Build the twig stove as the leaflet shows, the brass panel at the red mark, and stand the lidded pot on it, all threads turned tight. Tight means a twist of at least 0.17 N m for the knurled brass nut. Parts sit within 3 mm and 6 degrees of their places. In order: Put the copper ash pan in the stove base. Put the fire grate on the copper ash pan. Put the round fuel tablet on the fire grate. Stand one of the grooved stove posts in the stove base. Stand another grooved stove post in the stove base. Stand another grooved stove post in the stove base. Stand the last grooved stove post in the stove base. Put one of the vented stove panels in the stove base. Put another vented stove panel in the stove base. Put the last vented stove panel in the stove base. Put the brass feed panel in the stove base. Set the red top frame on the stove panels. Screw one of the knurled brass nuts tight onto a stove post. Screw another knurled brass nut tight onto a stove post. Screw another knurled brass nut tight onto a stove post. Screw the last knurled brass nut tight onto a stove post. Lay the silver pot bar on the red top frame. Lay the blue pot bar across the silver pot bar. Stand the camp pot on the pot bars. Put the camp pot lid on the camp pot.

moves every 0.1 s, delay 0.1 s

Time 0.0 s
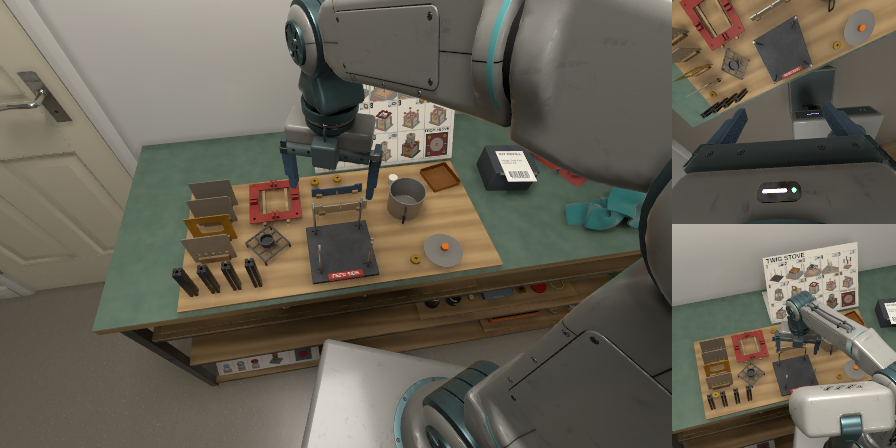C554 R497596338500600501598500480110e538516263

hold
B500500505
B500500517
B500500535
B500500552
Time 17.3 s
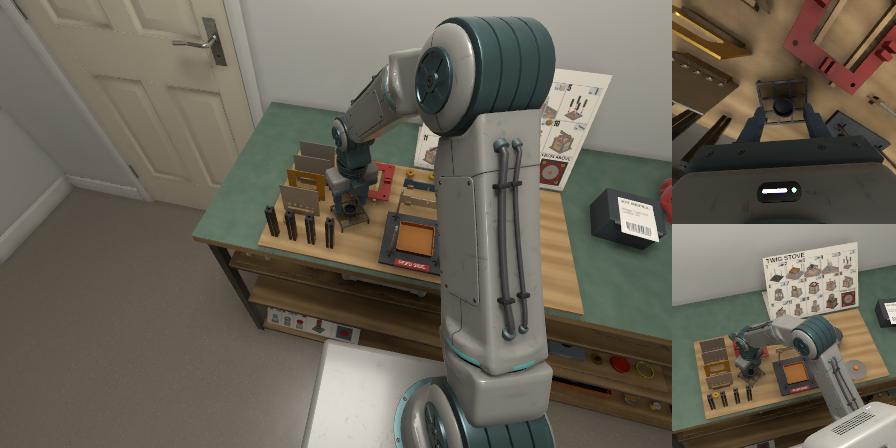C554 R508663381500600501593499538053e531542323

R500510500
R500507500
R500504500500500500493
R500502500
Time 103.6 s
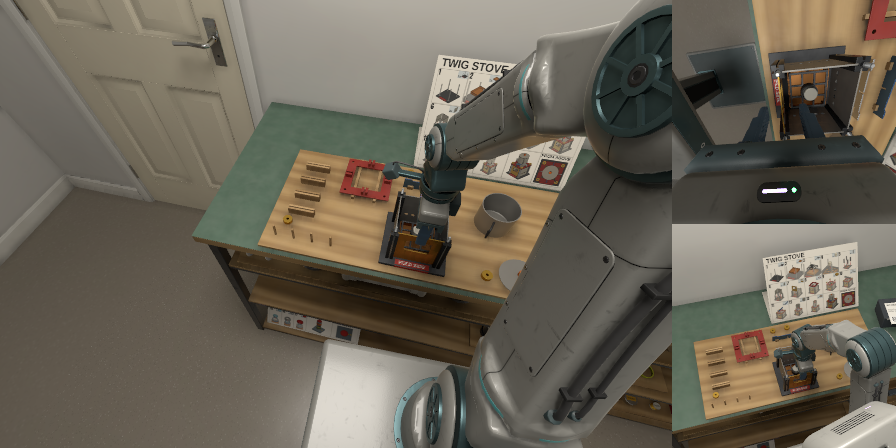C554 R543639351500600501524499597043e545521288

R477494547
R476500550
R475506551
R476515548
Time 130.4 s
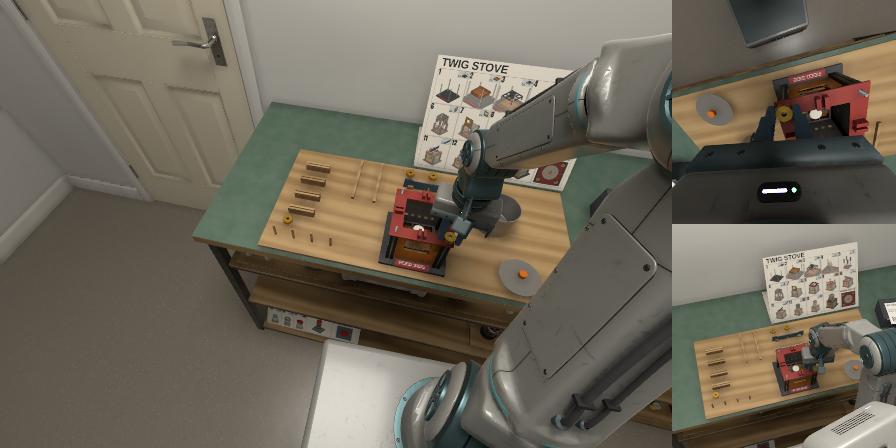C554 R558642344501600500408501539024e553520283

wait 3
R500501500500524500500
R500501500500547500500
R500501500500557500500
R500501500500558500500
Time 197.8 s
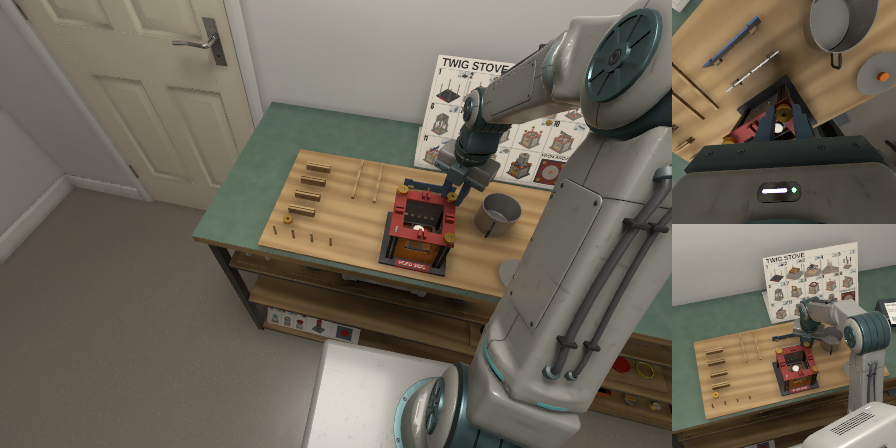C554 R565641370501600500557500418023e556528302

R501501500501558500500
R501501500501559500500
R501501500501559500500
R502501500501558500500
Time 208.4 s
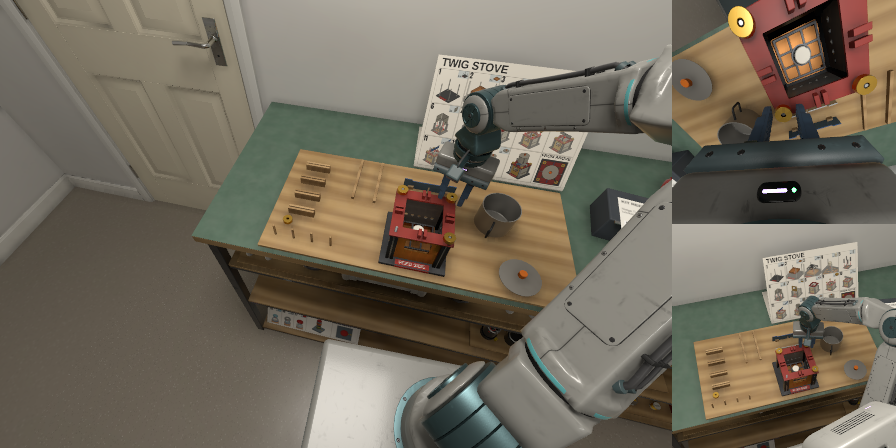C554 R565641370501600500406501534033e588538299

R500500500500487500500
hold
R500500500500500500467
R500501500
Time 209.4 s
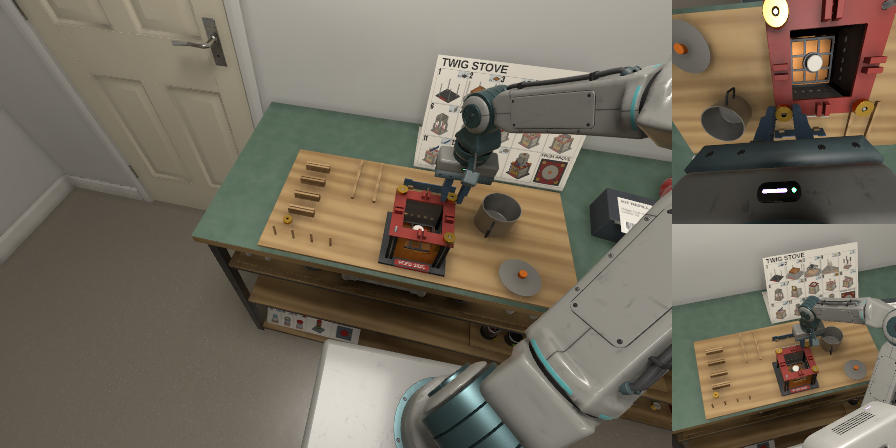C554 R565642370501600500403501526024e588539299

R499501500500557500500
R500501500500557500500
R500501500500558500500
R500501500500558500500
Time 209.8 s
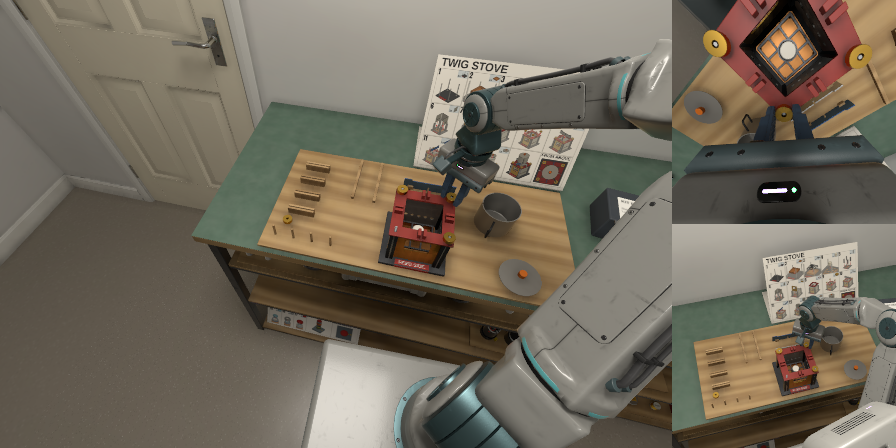C554 R565641371500600500452500588024e579534299

R500501500500558500500
R500501500500557500500
R500501500500557499500
R500501500500558499500e484495502
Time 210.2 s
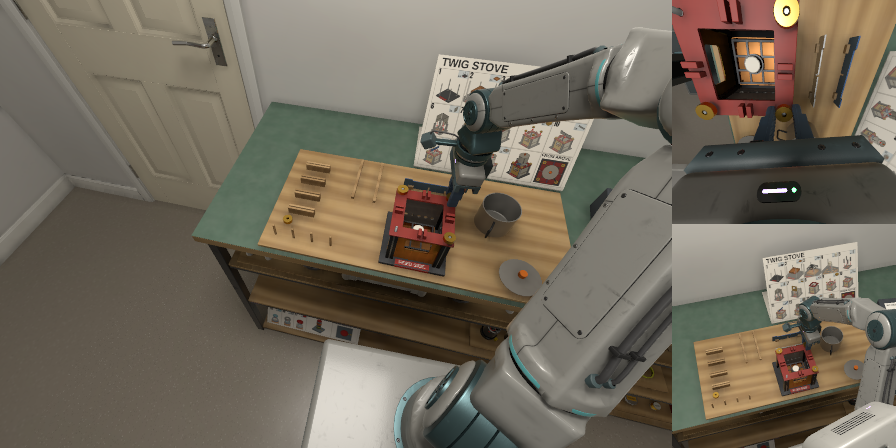C554 R565641371500600501533499594024e570531300

R500501500500558500500
R500501500500558500500
R500501500500557500500
R501501500500557500500
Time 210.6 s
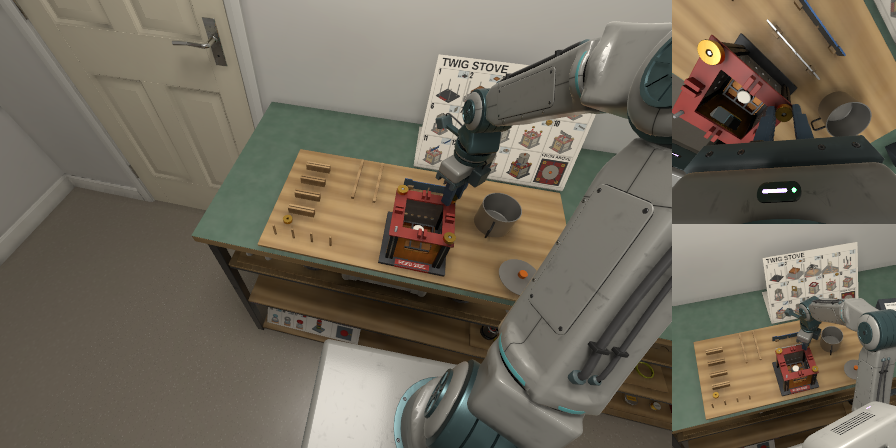C554 R565642371501600501593499538024e564529301

R501501499500558500500
R501500499500558500500
R501500500500557500500
R501500500500557500500
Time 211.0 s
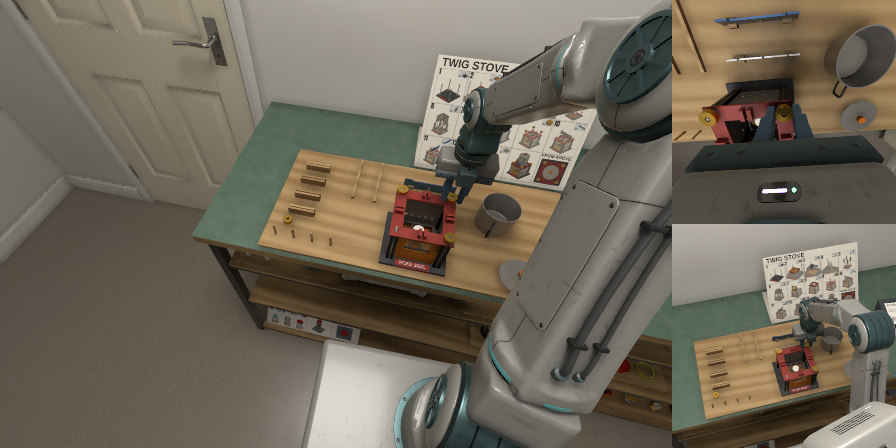C554 R565642370501600501590500457024e558528302

R501500500500558500500
R501500500501558500500e490499501
R501500500501558500500
R501500500501557500500
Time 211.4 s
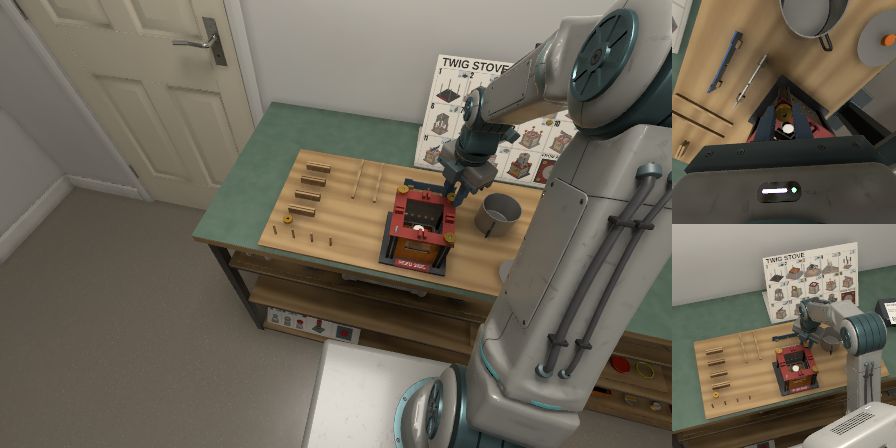C554 R565642370500600500529500404024e553528303

R501500500501557500500
R501500500501558500500
R501500500501558499500
R501500500500558499500
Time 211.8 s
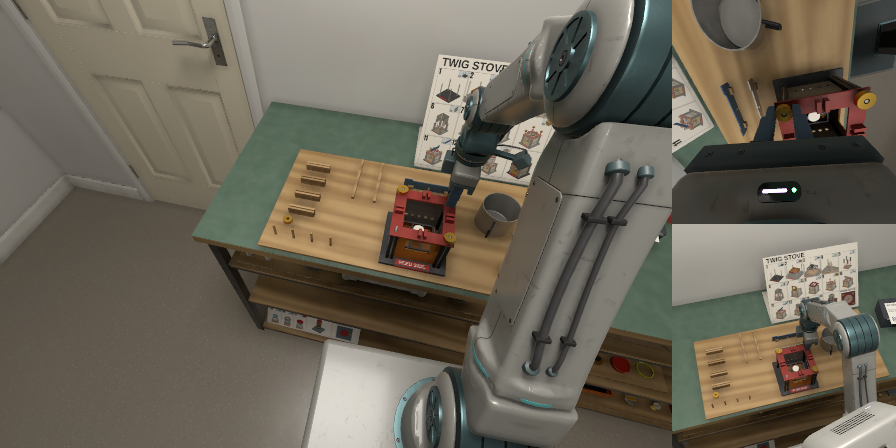C554 R564642370500600501448501415024e547528304

R501500500500557500500
R501500500501553500510
R502500500501534499509e495500500
R501500500500510500500
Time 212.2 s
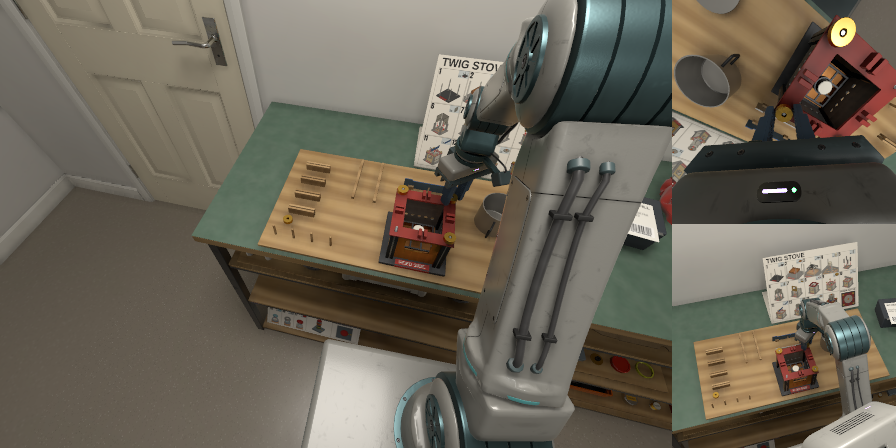C554 R565642370500600501403501476034e543528305

R500500500500479500500
R499500500500455500500
R499500500499444500500
R500500500499442500500
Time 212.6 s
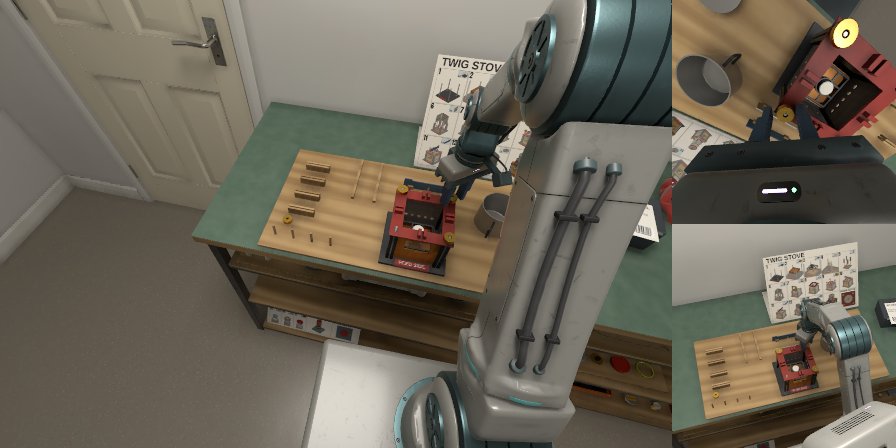C554 R565642370501600501419501442033e547528304

R500500500500442500500
R500499500500443500500
R500500500500443500500
R500500500500442500500
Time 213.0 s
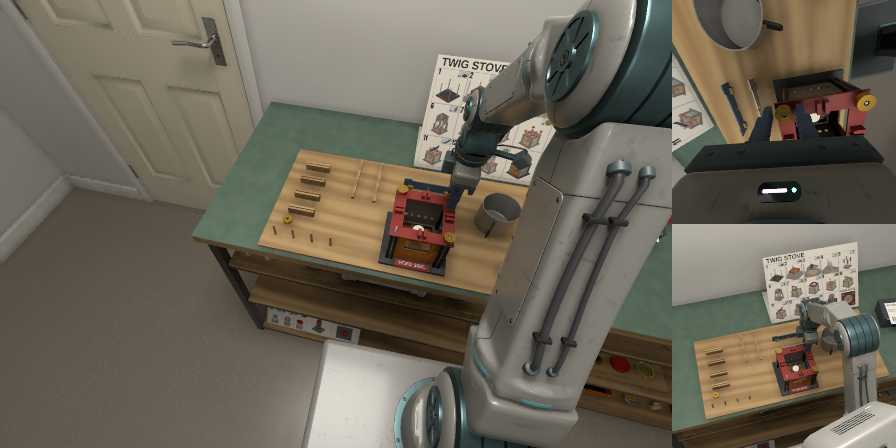C554 R565642370501600501488501401033e551528303

R500500500500442500500
R500500500500443500500
R500501500499443500500
R500500500499442500500
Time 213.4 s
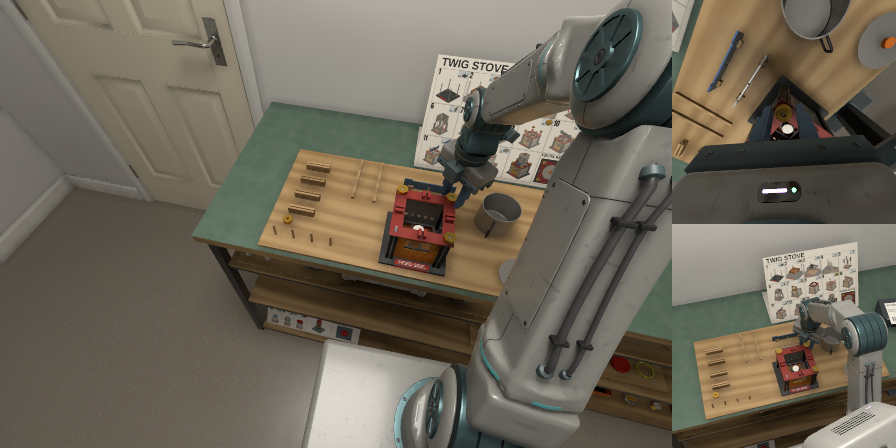C554 R565642370500600501566500425033e557528302

R499500500500442500500e516501497
R500500499500443500500
R500500499500443500500
R500500500500443500500
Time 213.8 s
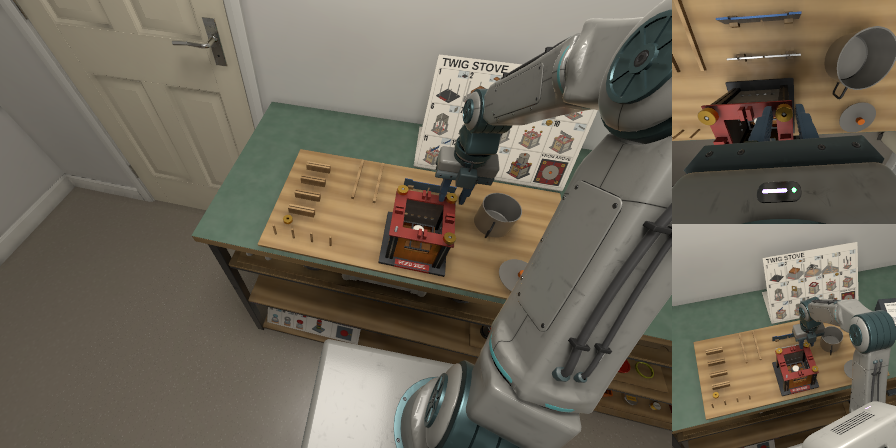C554 R565642370501600501600499499033e563529301

R500500500500442500500
R500500500500442500500
R500500500500443500500
R499500500500443500500
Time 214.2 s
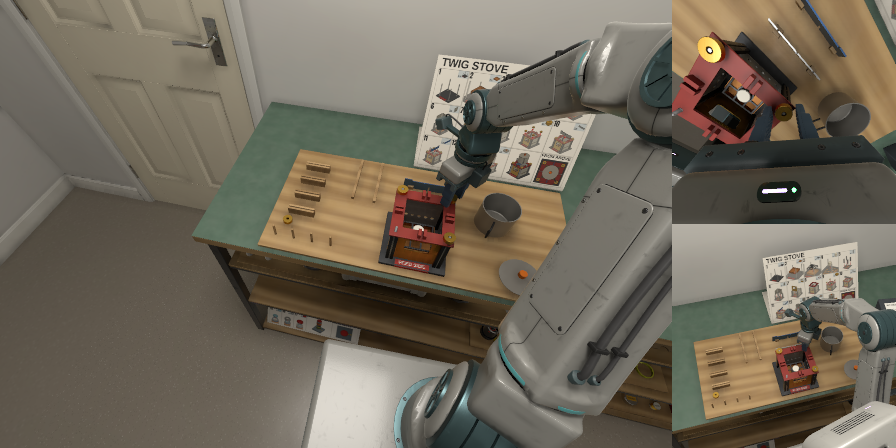C554 R565642370500600501568499574033e569530300

R500500500500442500500e520506498
R500500500500442500500
R500500500500443500500
R499500500500443500500
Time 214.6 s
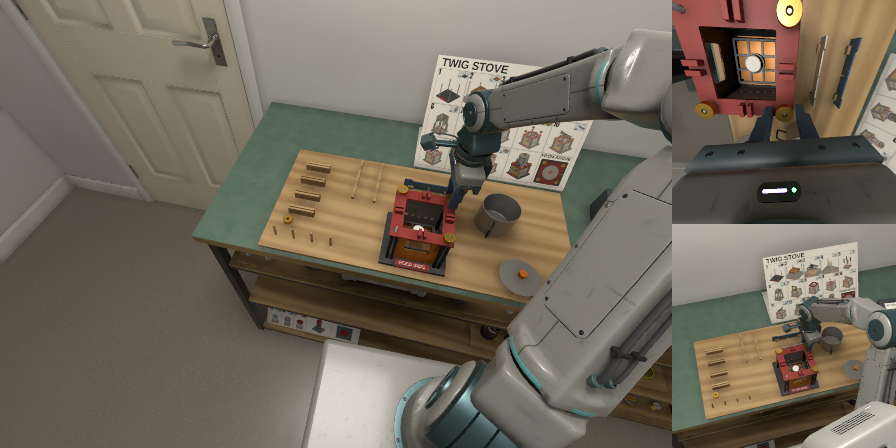C554 R565642370500600500491500600033e577533300

R499500500500442500500
R500501500500442500500e524512498
R500500500500443500500
R500500500500447500467
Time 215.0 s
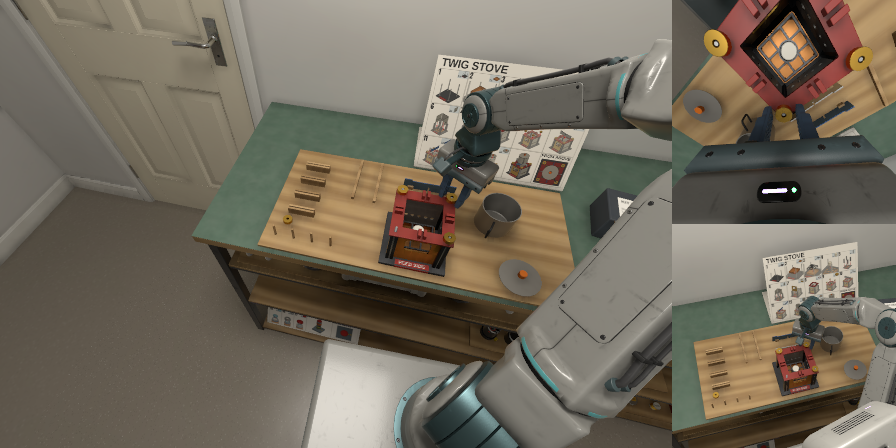C554 R565642370501600500420500560033e586538299

R500500500500466500500
R499501500500487501500
hold
hold
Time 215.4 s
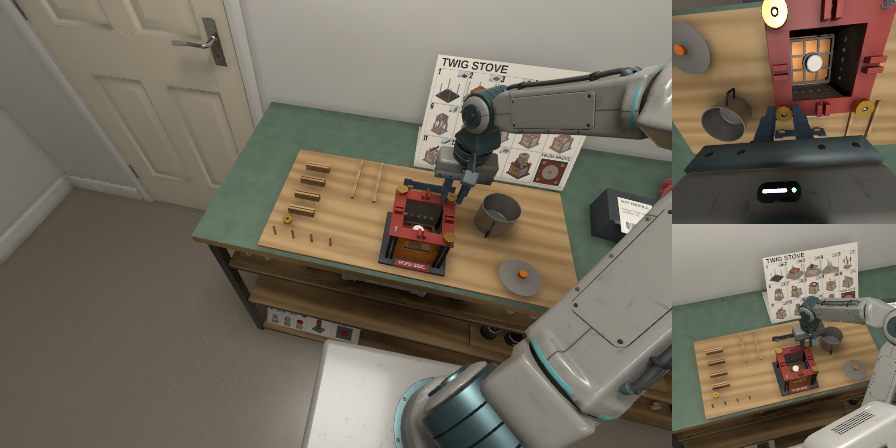C554 R565642370501600500403501523024e590540299

R499501500500500500500
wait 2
R499502500500524500500
R499502500500547500500
R500502500500557500500
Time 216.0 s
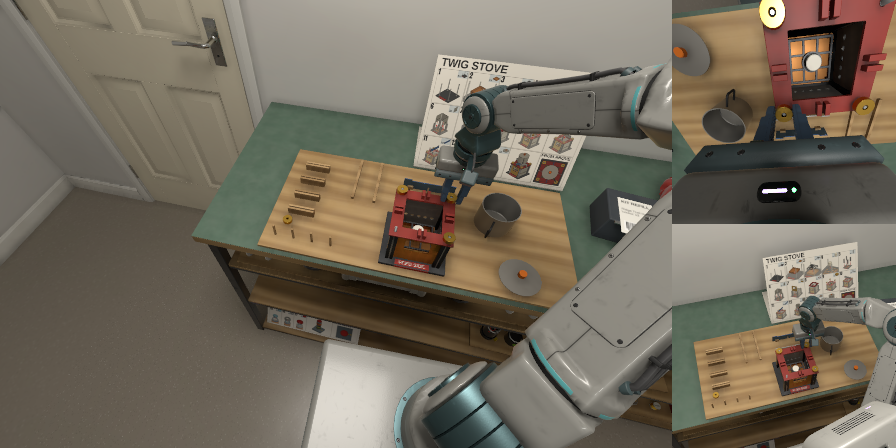C554 R565642371501600500410501543024e586537299

R500501500500558500500
R500501500500559500500
R500501500500559500500
R500501500500559500500e482493502
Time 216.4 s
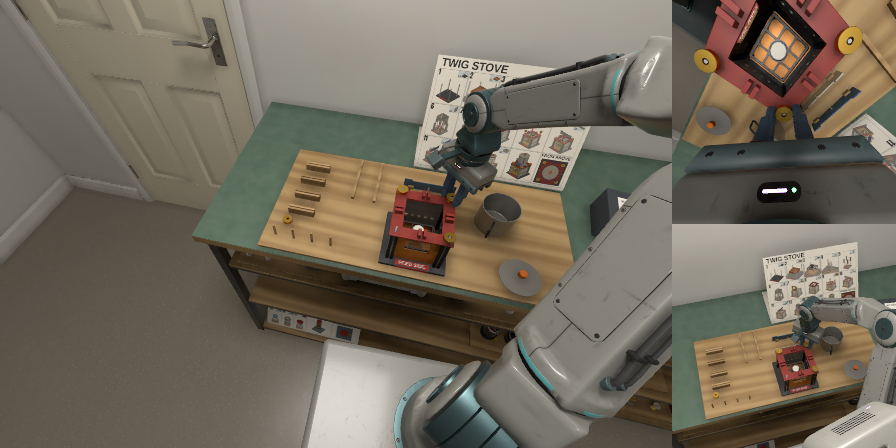C554 R565642370500600500471500596023e577533300

R500501500500558500500
R501501500500558500500
R501501499500558500500
R501501499500558500500
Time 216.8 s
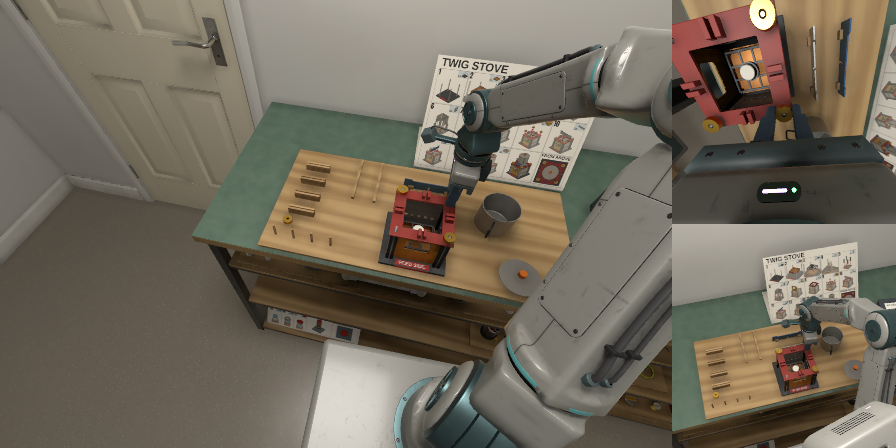C554 R565642371500600501553499585023e569530301

R501501499500557499500
R501501499500557499500
R501501499500558500500
R501501499500558500500
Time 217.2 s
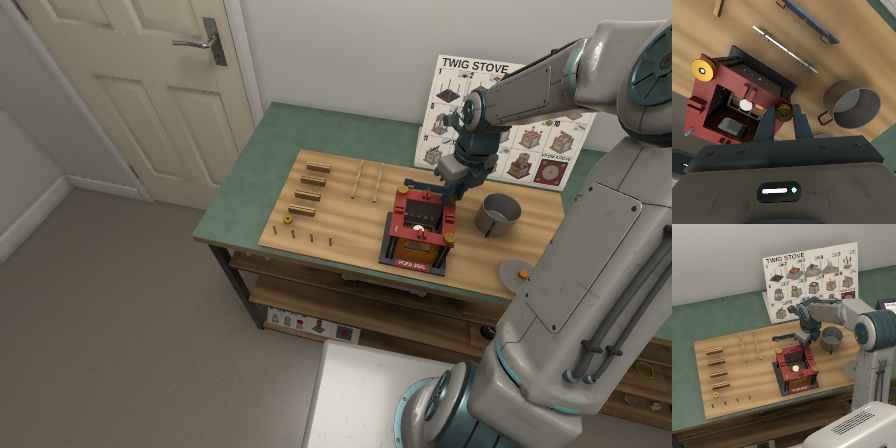C554 R565642371501600501598499519023e562529301

R501501499500558500500e489499502
R501501499500558500500
R500501499500557500500
R500501499500557500500
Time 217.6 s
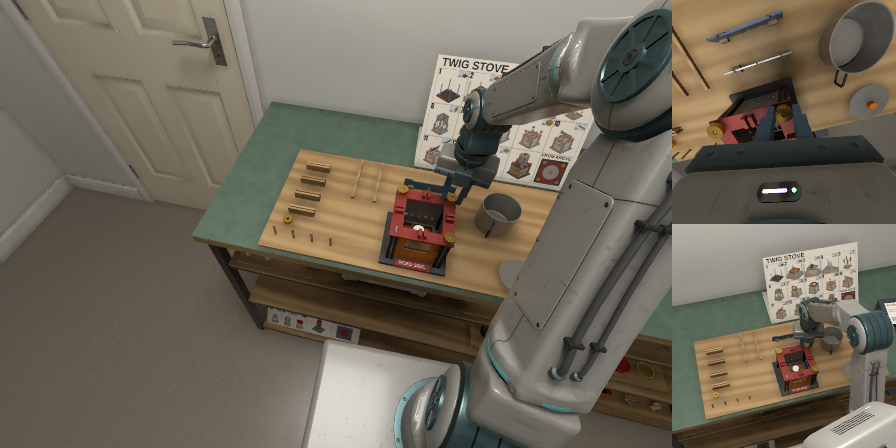C554 R565642371501600501579500439023e557528302

R500501499500558500500
R501501499500558500500
R501500499500557500500
R501500500501557500500
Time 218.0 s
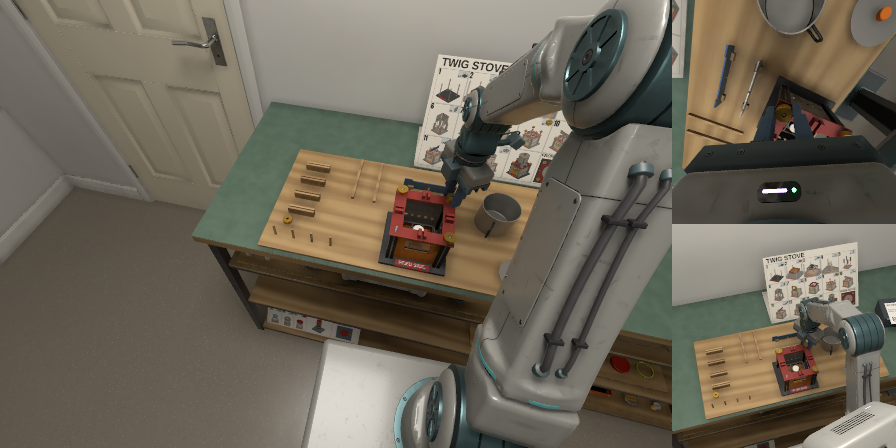C554 R565642370501600500508500400023e551528303

R501500500501558500500
R501500500501558500500
R501500500501558500500e491500502
R501500500501558500500
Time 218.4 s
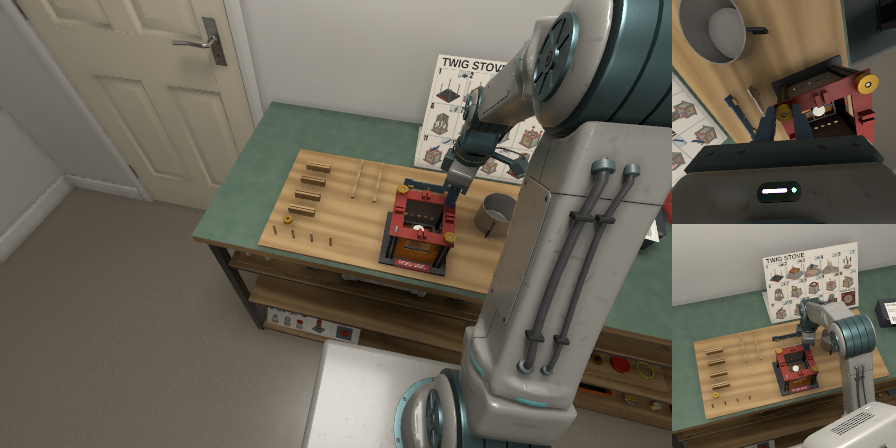C554 R565642370500600500432500427023e546528304

R501500500501554500510
R501500500501534499500
R501500500500513499500
hold
